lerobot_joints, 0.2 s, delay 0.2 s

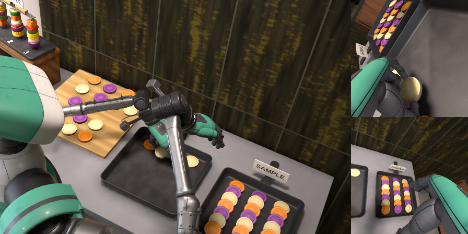R joints 102 52 -61 117 -103 103 -120, 436 -156 396, 0 0 -100, 100 0 0, 96, tips 15 -12 123, 21 106 124, 4 106 125, -13 107 122, -28 104 102. L joints 38 28 -33 89 58 -74 -48, 540 120 44, 16 10 -98, -30 95 5, 31, tips 16 -15 110, 15 -78 111, 6 -45 63, -10 -42 56, -22 -42 51. Torso joints 320. Base. Camera -120 -788 1278, 44 58 -68, 85 -52 10
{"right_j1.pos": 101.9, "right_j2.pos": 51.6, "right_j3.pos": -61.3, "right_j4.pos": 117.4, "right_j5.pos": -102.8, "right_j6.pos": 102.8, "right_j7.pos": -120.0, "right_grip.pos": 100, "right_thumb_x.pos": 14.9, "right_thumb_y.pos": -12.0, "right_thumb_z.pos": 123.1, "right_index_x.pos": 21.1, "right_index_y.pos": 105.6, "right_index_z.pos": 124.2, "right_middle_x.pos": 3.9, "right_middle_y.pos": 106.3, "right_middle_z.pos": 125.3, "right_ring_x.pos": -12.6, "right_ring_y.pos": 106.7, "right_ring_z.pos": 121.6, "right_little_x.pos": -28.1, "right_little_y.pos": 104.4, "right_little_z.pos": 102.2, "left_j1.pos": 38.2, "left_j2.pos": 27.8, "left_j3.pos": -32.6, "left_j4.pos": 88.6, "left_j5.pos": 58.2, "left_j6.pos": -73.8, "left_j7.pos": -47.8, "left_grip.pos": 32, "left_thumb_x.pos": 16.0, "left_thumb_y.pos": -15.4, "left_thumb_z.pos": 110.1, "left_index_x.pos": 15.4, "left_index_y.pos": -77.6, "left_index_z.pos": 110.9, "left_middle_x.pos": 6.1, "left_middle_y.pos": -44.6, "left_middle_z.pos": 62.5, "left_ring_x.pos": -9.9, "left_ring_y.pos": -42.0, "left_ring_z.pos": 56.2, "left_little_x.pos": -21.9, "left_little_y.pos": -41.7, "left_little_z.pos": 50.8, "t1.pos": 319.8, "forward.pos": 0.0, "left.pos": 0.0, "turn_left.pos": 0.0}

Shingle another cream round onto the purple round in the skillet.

{"right_j1.pos": 101.8, "right_j2.pos": 51.7, "right_j3.pos": -61.3, "right_j4.pos": 117.3, "right_j5.pos": -102.8, "right_j6.pos": 102.8, "right_j7.pos": -120.1, "right_grip.pos": 100, "right_thumb_x.pos": 14.9, "right_thumb_y.pos": -12.0, "right_thumb_z.pos": 123.1, "right_index_x.pos": 21.1, "right_index_y.pos": 105.6, "right_index_z.pos": 124.3, "right_middle_x.pos": 3.9, "right_middle_y.pos": 106.3, "right_middle_z.pos": 125.3, "right_ring_x.pos": -12.6, "right_ring_y.pos": 106.7, "right_ring_z.pos": 121.6, "right_little_x.pos": -28.2, "right_little_y.pos": 104.3, "right_little_z.pos": 102.2, "left_j1.pos": 34.7, "left_j2.pos": 25.3, "left_j3.pos": -34.4, "left_j4.pos": 88.1, "left_j5.pos": 46.8, "left_j6.pos": -64.6, "left_j7.pos": -39.1, "left_grip.pos": 16, "left_thumb_x.pos": 16.3, "left_thumb_y.pos": -21.1, "left_thumb_z.pos": 109.3, "left_index_x.pos": 16.0, "left_index_y.pos": -72.0, "left_index_z.pos": 109.9, "left_middle_x.pos": 6.1, "left_middle_y.pos": -44.6, "left_middle_z.pos": 62.4, "left_ring_x.pos": -10.4, "left_ring_y.pos": -41.5, "left_ring_z.pos": 56.8, "left_little_x.pos": -21.5, "left_little_y.pos": -41.7, "left_little_z.pos": 50.7, "t1.pos": 319.7, "forward.pos": 0.0, "left.pos": 0.0, "turn_left.pos": 0.0}
